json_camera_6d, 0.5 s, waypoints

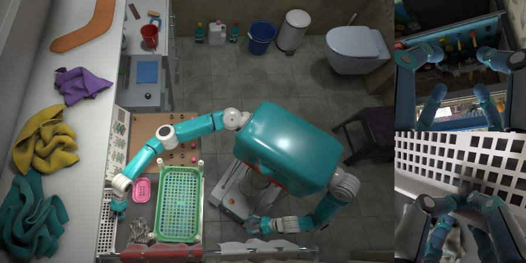R -380 398 1195, -27 82 50, 51 -32 80, 4, tips 0 -7 122, 7 0 122, 0 10 123, -10 0 122. L 267 471 1252, -66 31 69, 39 92 -4, 50, tips 0 32 123, 32 0 123, 0 -32 123, -32 0 123. Base. Camera 1316, 1 -42 -91
{"right": {"position": [-0.380, 0.398, 1.195], "rotation": [-0.813, -0.476, 0.334, 0.514, -0.318, 0.797], "gripper": 0.004, "thumb": [0.000, -0.007, 0.122], "index": [0.007, 0.000, 0.122], "middle": [0.000, 0.010, 0.123], "ring": [-0.010, 0.000, 0.122]}, "left": {"position": [0.267, 0.471, 1.252], "rotation": [0.647, -0.238, 0.724, 0.388, 0.921, -0.043], "gripper": 0.050, "thumb": [0.000, 0.032, 0.123], "index": [0.032, 0.000, 0.123], "middle": [0.000, -0.032, 0.123], "ring": [-0.032, 0.000, 0.123]}, "base": [0.000, 0.000, 0.000]}

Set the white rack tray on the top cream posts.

{"right": {"position": [-0.322, 0.308, 1.024], "rotation": [-0.814, -0.477, 0.333, 0.510, -0.310, 0.802], "gripper": 0.000, "thumb": [0.000, 0.023, 0.095], "index": [-0.031, 0.000, 0.079], "middle": [0.000, -0.031, 0.078], "ring": [0.030, 0.000, 0.080]}, "left": {"position": [0.268, 0.471, 1.252], "rotation": [0.646, -0.237, 0.725, 0.387, 0.921, -0.044], "gripper": 0.050, "thumb": [0.000, 0.032, 0.123], "index": [0.032, 0.000, 0.123], "middle": [0.000, -0.032, 0.123], "ring": [-0.032, 0.000, 0.123]}, "base": [0.000, 0.000, 0.000]}
